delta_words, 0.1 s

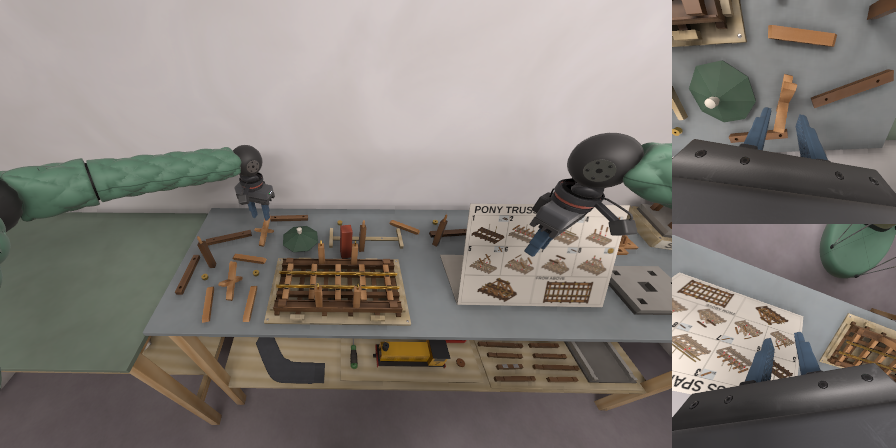R 437 431 385, 0 100 0, -85 0 -52, 30. L -258 598 677, 0 100 0, -96 0 29, 36. Base. Head 1 43. Camera 1594, 0 69 73, 100 0 0

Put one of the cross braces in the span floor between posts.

R right 0 L down 3 B500500500 E499500
